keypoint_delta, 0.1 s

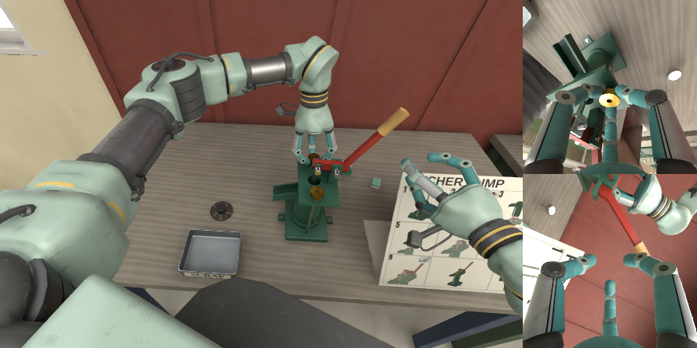R 301 360 335, -23 12 97, -3 -99 12, 46, tips 0 -31 147, 27 15 146, -27 16 146. L 132 467 474, 10 98 -16, 6 16 99, 22, tips 0 17 145, 14 -10 145, -20 -9 146. Base. Head 26 48. Camera 674, 0 75 67, 100 0 0

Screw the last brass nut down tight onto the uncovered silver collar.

R500500500500504499500495500t500500500i500500500m500500500 L500498500500499485504502511t500499500i499500500m500501500 B500500500
